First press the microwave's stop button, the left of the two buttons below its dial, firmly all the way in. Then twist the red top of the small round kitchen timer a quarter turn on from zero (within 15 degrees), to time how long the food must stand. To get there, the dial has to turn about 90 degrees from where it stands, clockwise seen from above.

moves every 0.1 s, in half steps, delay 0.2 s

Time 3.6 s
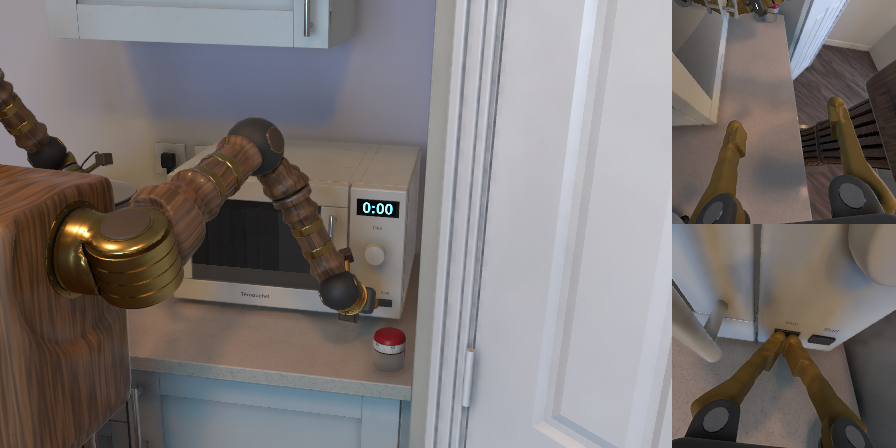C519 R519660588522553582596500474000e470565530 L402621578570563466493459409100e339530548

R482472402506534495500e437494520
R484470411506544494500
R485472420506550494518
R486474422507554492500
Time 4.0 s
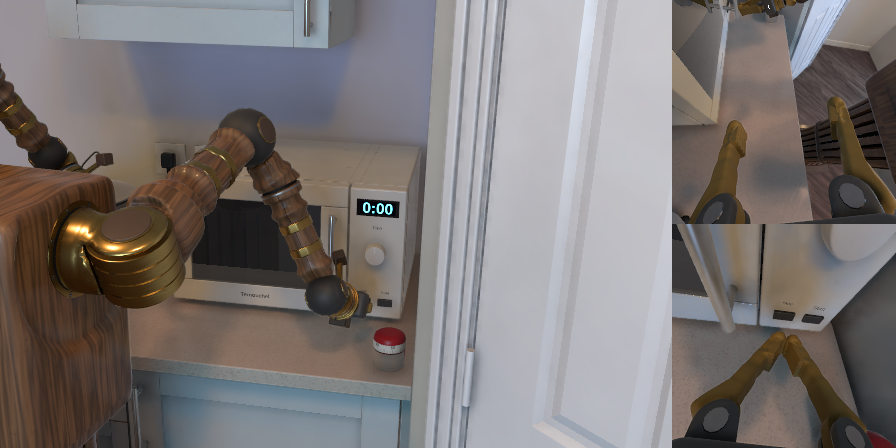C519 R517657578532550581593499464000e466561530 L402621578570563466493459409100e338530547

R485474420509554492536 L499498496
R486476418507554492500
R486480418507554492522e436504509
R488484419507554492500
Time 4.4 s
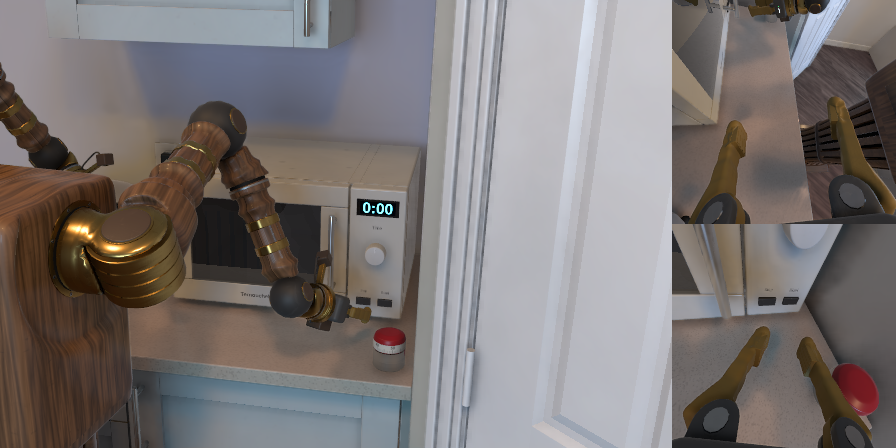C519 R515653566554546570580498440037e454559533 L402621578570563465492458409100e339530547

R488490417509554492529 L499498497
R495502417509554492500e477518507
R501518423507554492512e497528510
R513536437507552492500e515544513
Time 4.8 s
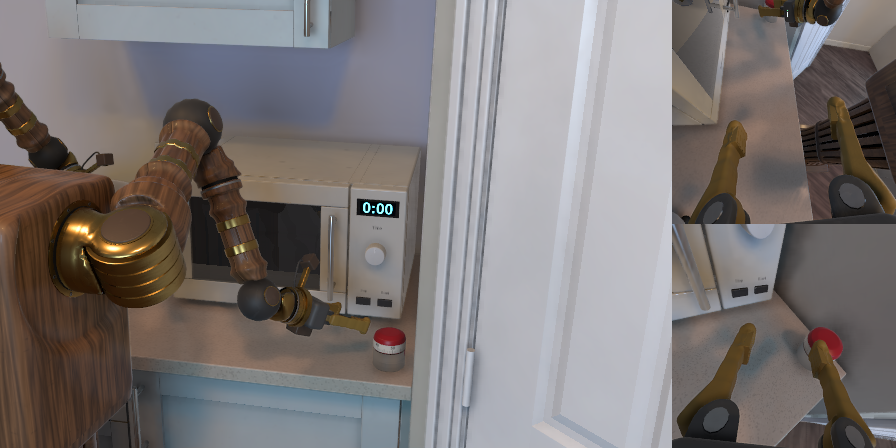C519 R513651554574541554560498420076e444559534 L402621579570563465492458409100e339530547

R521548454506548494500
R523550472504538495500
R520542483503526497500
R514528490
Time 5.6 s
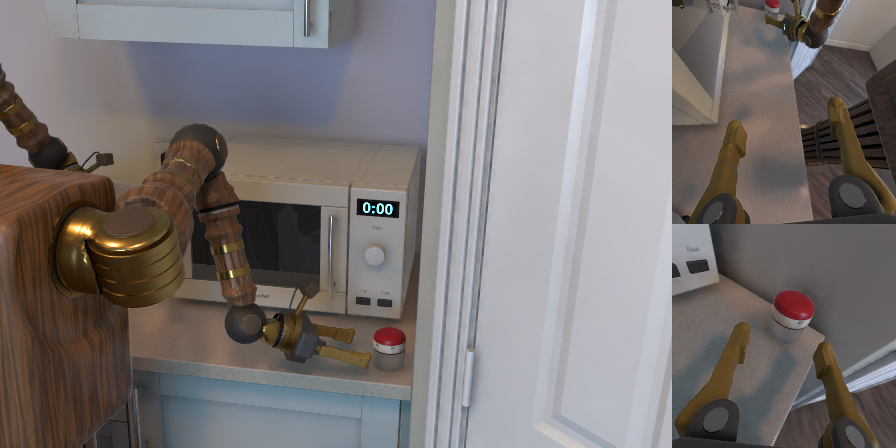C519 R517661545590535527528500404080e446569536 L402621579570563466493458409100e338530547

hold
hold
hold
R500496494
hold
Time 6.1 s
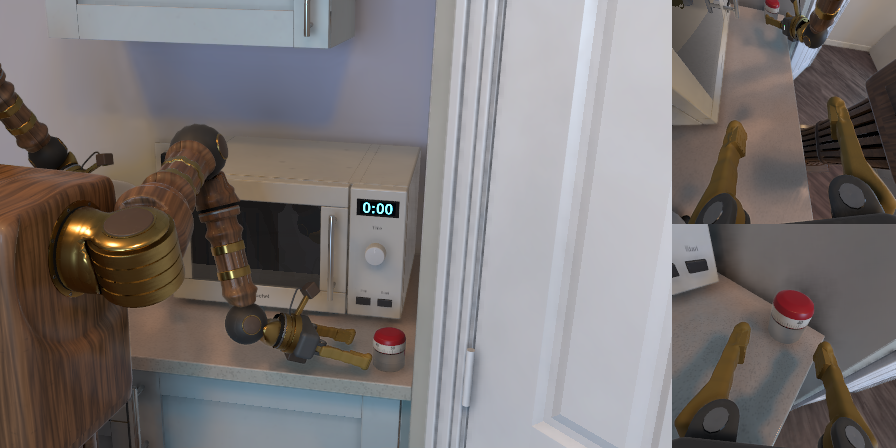C519 R517661545590535526528500404080e446569536 L402621579570563465492458409100e338530547

hold
R500498494
hold
hold
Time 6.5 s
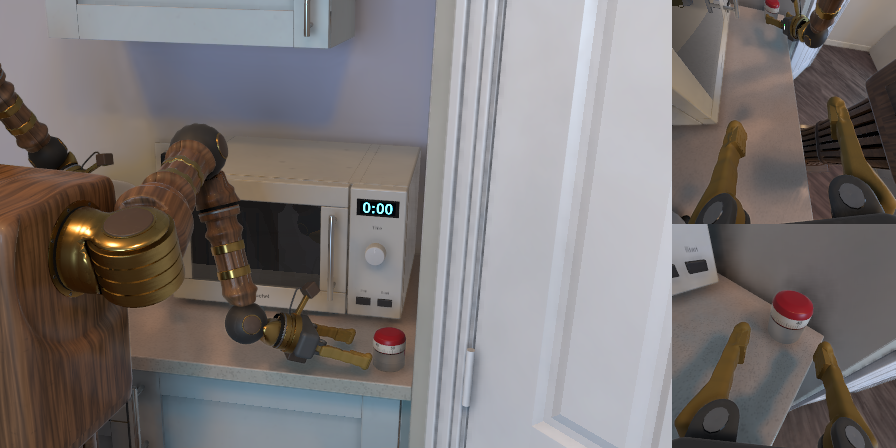C519 R517661544590535527528500404080e446569536 L402621579570563465492458409100e338530547

R508502496
R517506499
R534514504
R550520507
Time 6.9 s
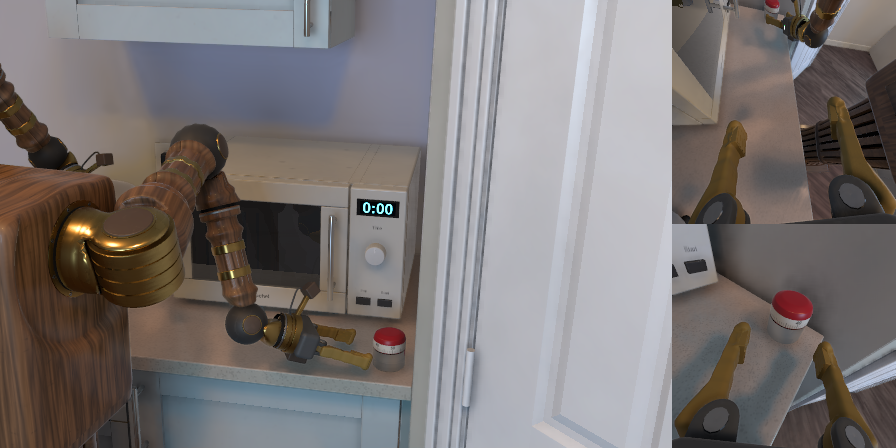C519 R517661544590535526528500404080e446569536 L402621579570563465492458409100e338530547

R563520511501502498500
R567518513
R557512512
R544506507
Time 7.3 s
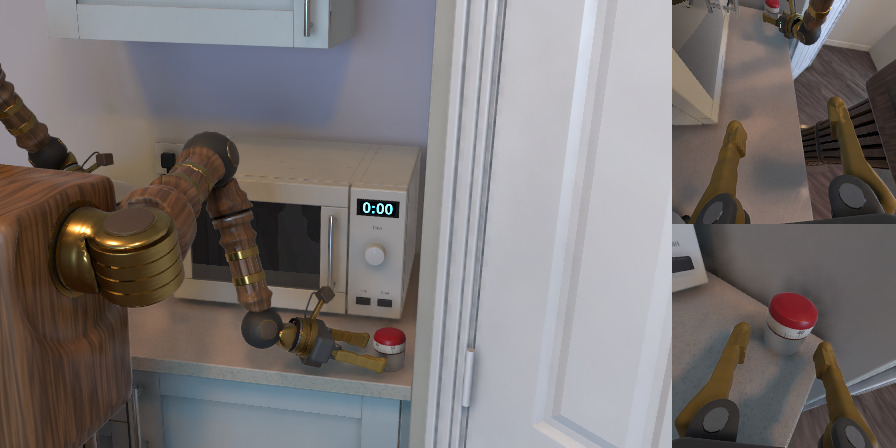C519 R525664546590534526528500404080e450572536 L402621579570563466493458409100e338530547

hold
R513500498
hold
R501498496500500500460
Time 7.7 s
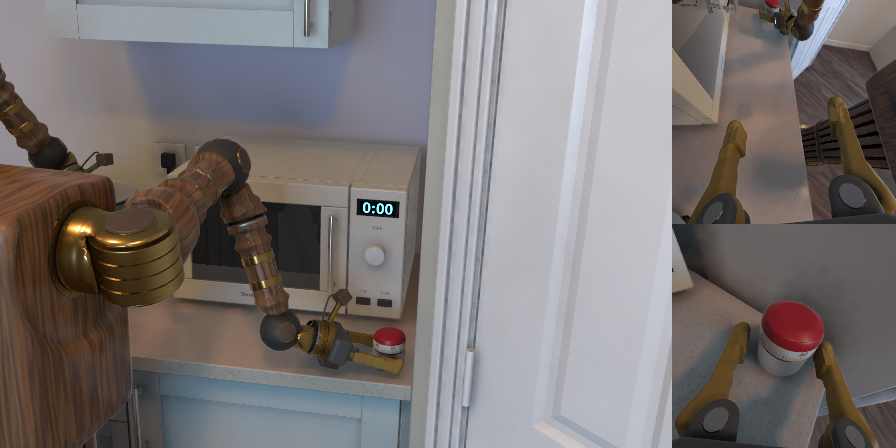C519 R531665548591534526527500404080e455575536 L402621579570563466493458409100e338530547

R499498496500500500460
R499498496500500500460
R499498496500500500460
R499498496500500500490
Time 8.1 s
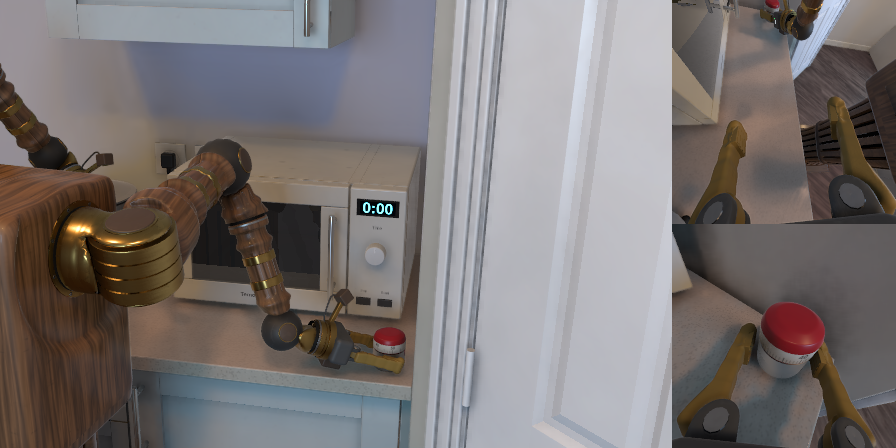C519 R532665548590534526527500404059e456575536 L402621579570563465492458409100e338530547

R499498496500500500490
R499498496500500500490
hold
R497496497
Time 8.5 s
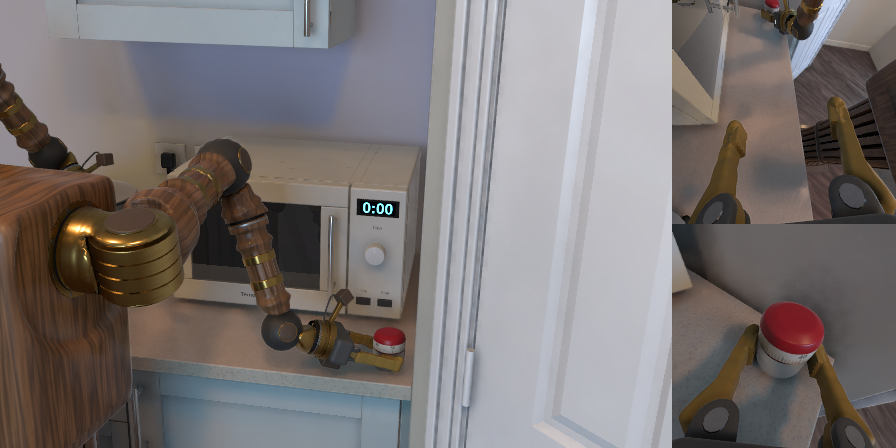C519 R532665548590534526527500404057e456575536 L402621579570563465492458409100e338530547

R490490497
R479482500500498500500
R456476505500488500500e479488502
R436478509501478498500e470488503 L499498496
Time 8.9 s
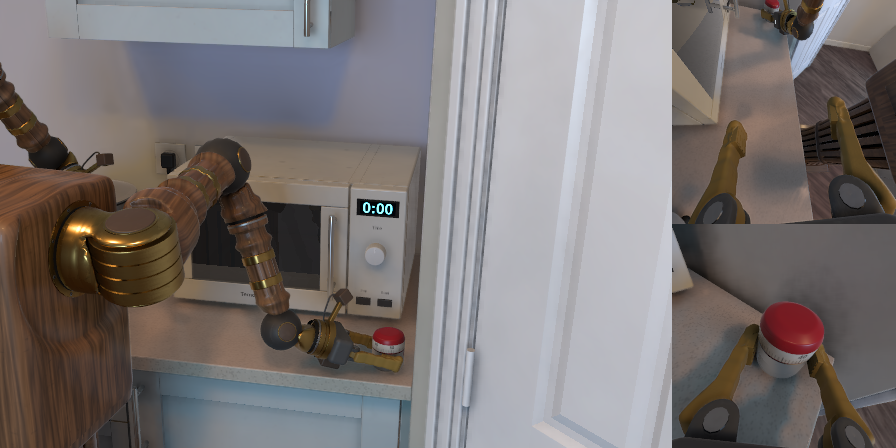C519 R531665548590534526527500404057e455575536 L402621579570563465492458409100e338530547

R427482513501466498500 L504500493502500501500
R426486515501456498500 L511504491506500502500
R428492515500450500500 L521508488513500506500
R429494513500448500500 L528510486520500510495
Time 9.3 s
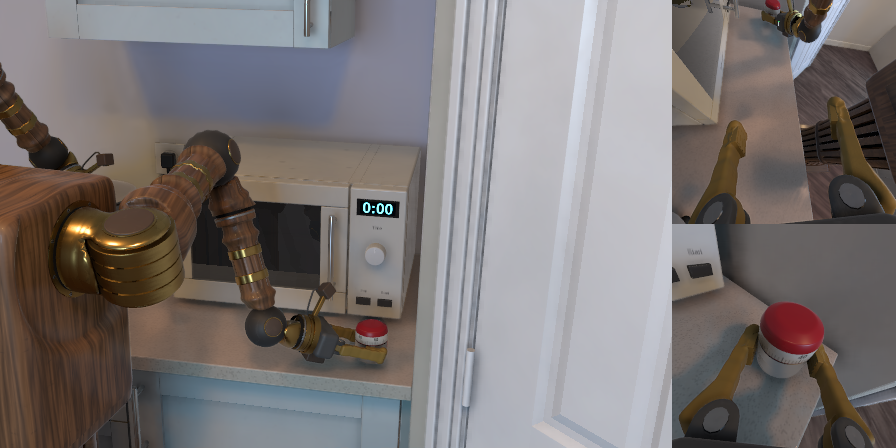C519 R522662550587534536539500408057e451571536 L402621578570563466493459409100e339530547

R429498513500448500500 L530512484526500517500
R429498513500448500500 L532514485532500518493
R429498513500448500500e484528503 L531514487536498520500
R427498513500448500500e493526502 L534514485536498518497
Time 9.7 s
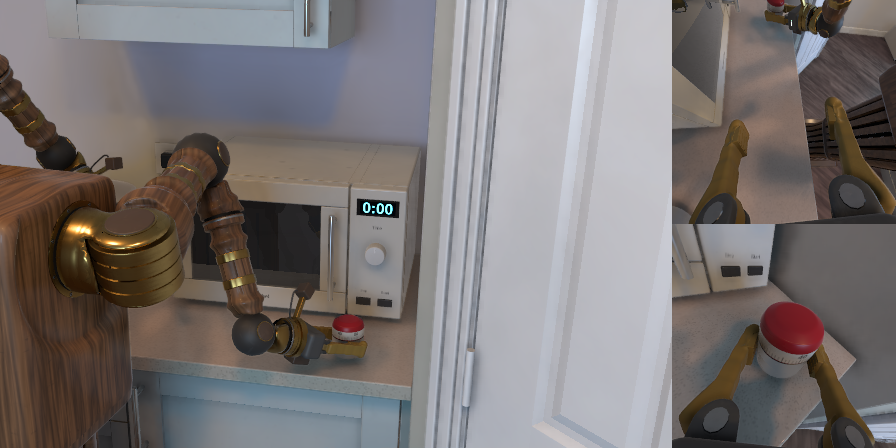C519 R511662553573534559562500422057e446573537 L406623577566570472494468406092e343528544

R425500512500446500500e515518500 L536514486538498518500
R427500513502446501500e516516501 L538516485539498516495
R427500511502446501500e510520501 L543518484540496514500
R427500511502448501500e497522501 L548520481538494512496e545514489
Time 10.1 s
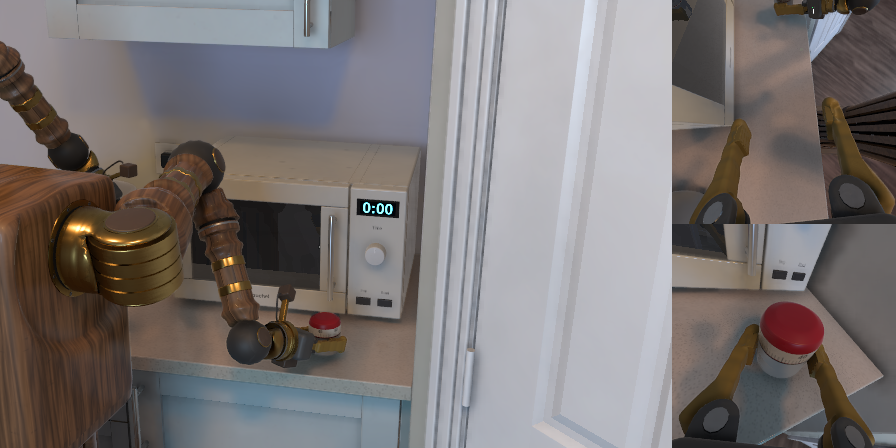C519 R500662556554535577582499442057e444576537 L412626575558580487497486401086e350524537

R426500510500448500500e485526502 L555524477539490508500
R425500512500448500500e485522502 L563530472537486503500
R426500510500446500500e502514501 L573540462530482497500
R427500511500446500500e506508500 L577538461524476491500e452606640
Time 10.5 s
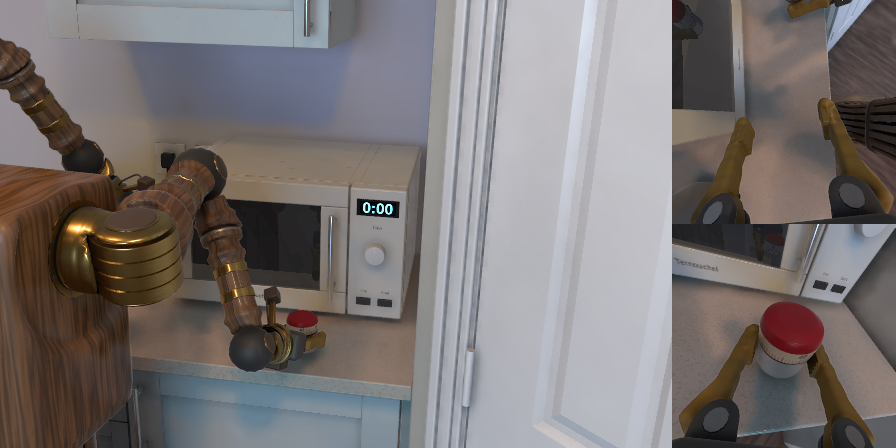C519 R489662558531534589595500467057e445579538 L420629573553585506501507400080e356522531

R426500510500446500500e502510501 L575530469514472483500e455630645
R426500510500448500500e503508499 L570524476505468476500
R426500508502448501500e502502501 L563520478498468472500
R427500507502448501500e511498499 L557518478492468472500
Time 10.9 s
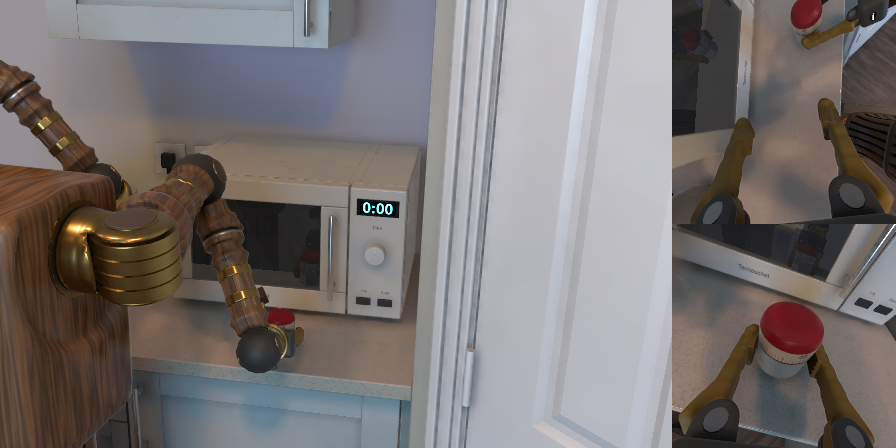C519 R478662561504535594600500496057e445582538 L432635568555581522513518403080e348533548

R426500508502446501500e513492500 L550516480486470472500
R424500508500446500500e515488498 L546516481483472474500
R425500506500448500500e515484498 L546518479484476476500
R425498506500454500500e511484497 L547520477487482481500
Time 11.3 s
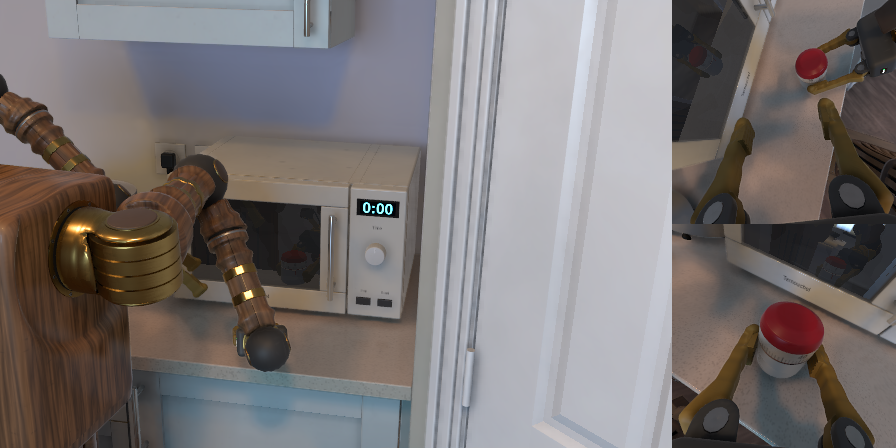C519 R466663562478534591597500523057e445582538 L441638565561574529531511406080e348550559

R434498504500464500500e511482497 L542520480491490489500
R444498504500476500500e503482499 L533516481494494494500
R464498501
L509504490
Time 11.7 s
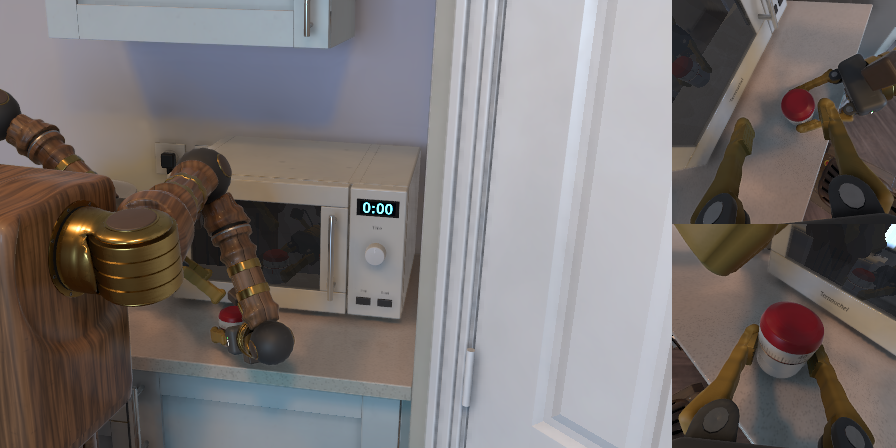C519 R455663564458535584589500545057e447579538 L449641563565570530540501409080e351560563

L502502494
hold
hold
hold
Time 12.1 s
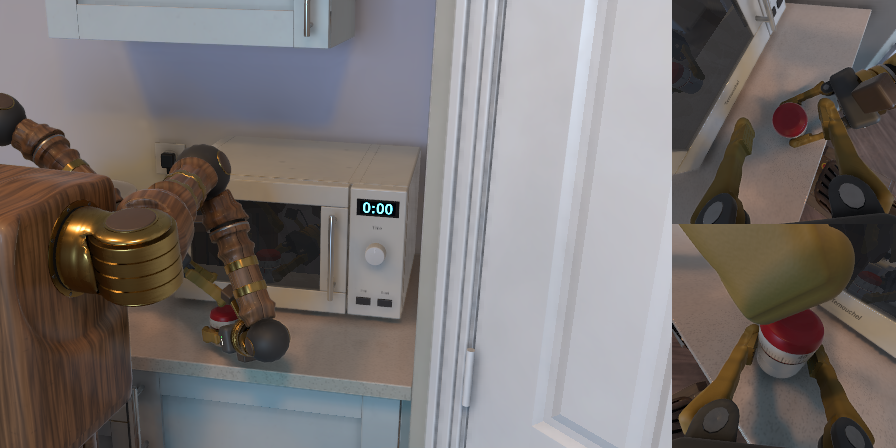C519 R452663564454535582587500549057e447578537 L451641562566569530541500409080e353562562

hold
hold
L496500492
hold
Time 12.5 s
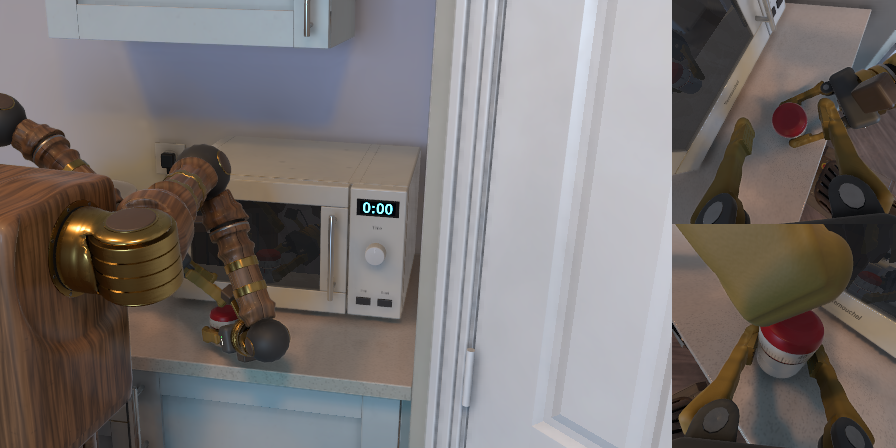C519 R452663564454535582587500549057e447578537 L451642562566569530541500409080e353563562

L496500492
hold
hold
L503504497
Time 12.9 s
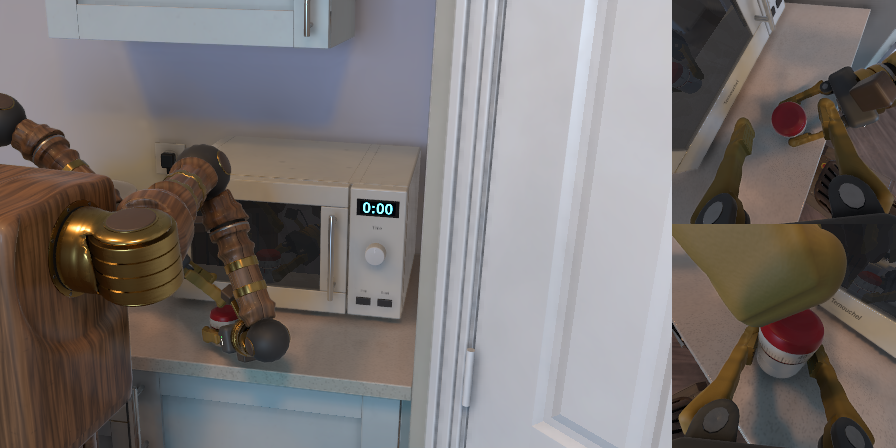C519 R452663564455535582587500548057e447578537 L450642562566569530541500409080e353563562

L508510500
L518526503
L525540508502502501500
L525552508
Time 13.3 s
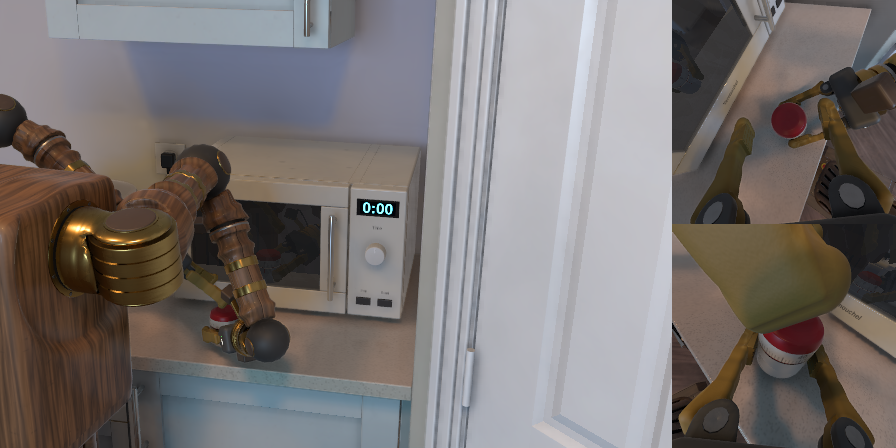C519 R452663564455535582587500548057e447578537 L451642562566569530541500409080e354563562

L519556506
L510550501e513558506
L503540499e506550506
Le503536505
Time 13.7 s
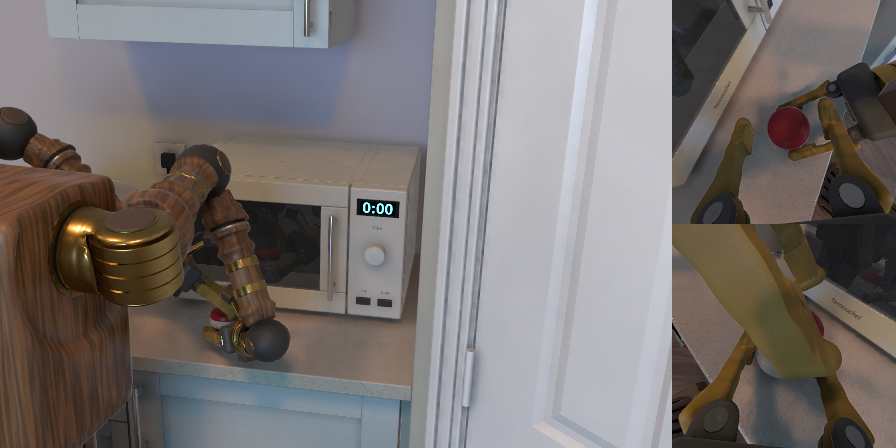C519 R452663564455535582587500548057e447578537 L455650564566569530541501409080e357569562

L499512496
hold
L499502496500500500460
L497500495500500500460
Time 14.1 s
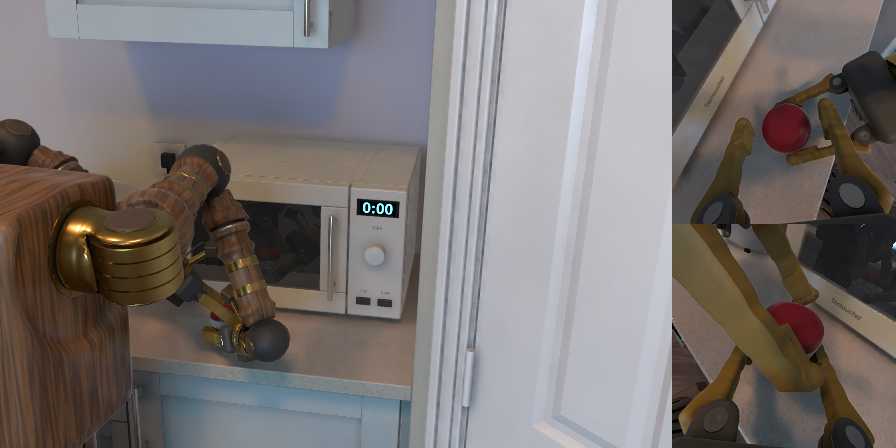C519 R452663564454535582587500548057e447578537 L455654564566569529540501409080e358574563

L497500497500500500460
L497500497500500500460
L497500495500500500490
L497500495500498500490
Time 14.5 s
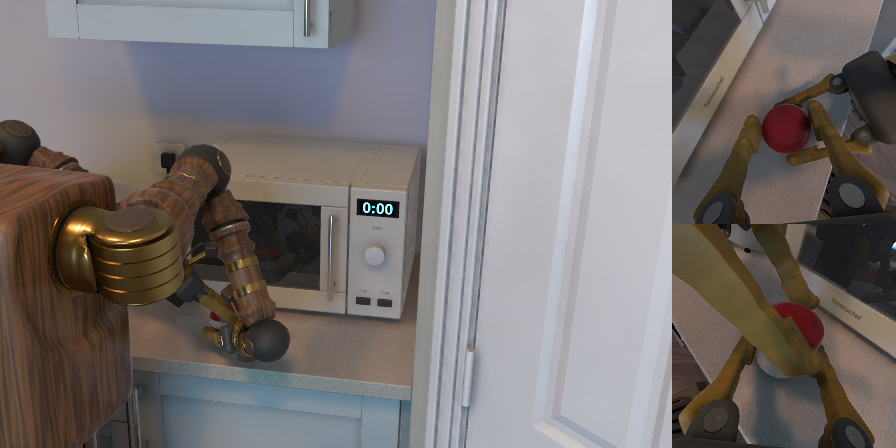C519 R452663564455535582587500548057e447578537 L456654564566569529540500409057e358575563

L497500495500500500490
R497496495502496501500 L497500495500506500500
R497496495502490501500 L497498495500514500500
R497496495502480501500 L498500493500528500500
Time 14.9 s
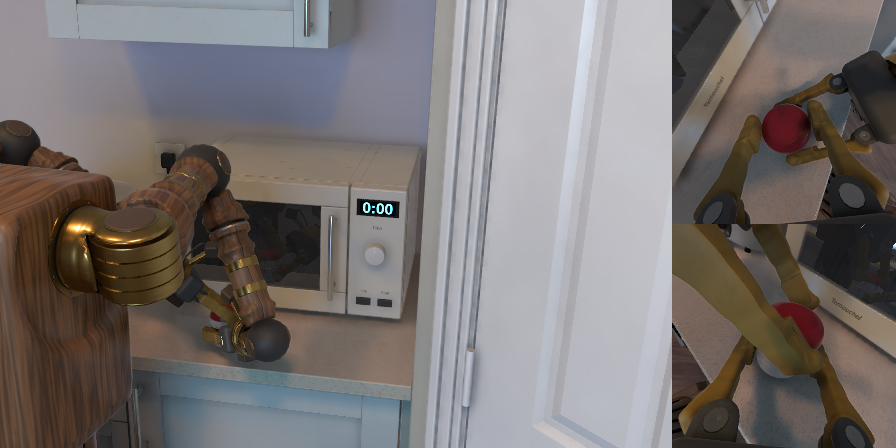C519 R452663564454535582587500549057e447578537 L456654564566569530541500409056e358575563

R497498495500470500500 L499500491499540502500
R497498495500464500500e521510498 L499502491499548502500
R495498494500462500500e535506496 L497502489499552502500
R495498494502460501500 L497502489500554500500
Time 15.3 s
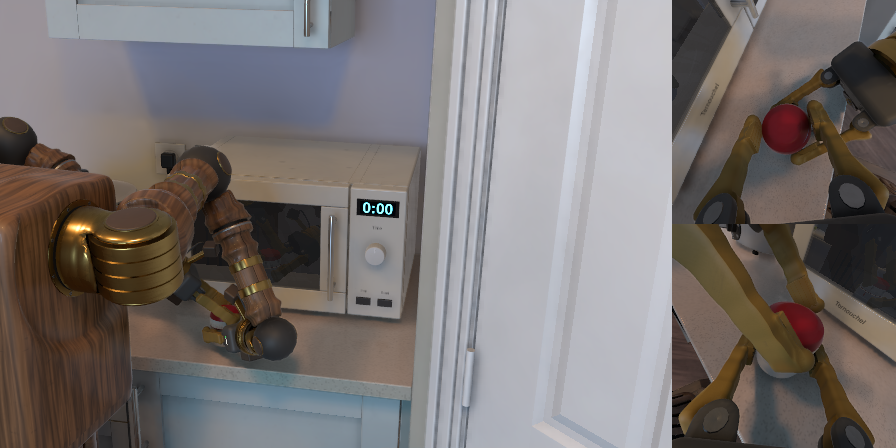C519 R452663564447534578583500556057e447578538 L456654564569569521529500404056e356573564

R495496494502460501500 L497500489500554500500
R495496494500460500500 L497500489500554500500
R496496492500460500500e524510497 L495500488499554502500
R496498492501462498500e533508496 L495500488499554502500
